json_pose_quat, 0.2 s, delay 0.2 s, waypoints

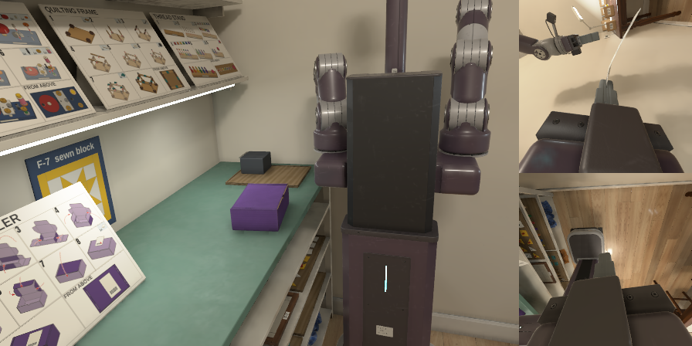R 378 -215 174, 0 -1 -100, 16 -99 1, 0. L 412 66 171, 13 -99 -8, 38 12 -92, 0. Base. Camera -1185 -58 561, 88 36 -31, 36 -93 -8
{"right": {"position": [0.378, -0.215, 0.174], "rotation": [0.003, 0.997, 0.078, 0.000], "gripper": 0.000}, "left": {"position": [0.412, 0.066, 0.171], "rotation": [0.181, 0.099, 0.727, -0.655], "gripper": 0.000}, "base": [0.000, 0.000, 0.000]}

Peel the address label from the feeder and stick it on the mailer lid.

{"right": {"position": [0.378, -0.214, 0.174]}, "left": {"position": [0.411, 0.066, 0.171]}}
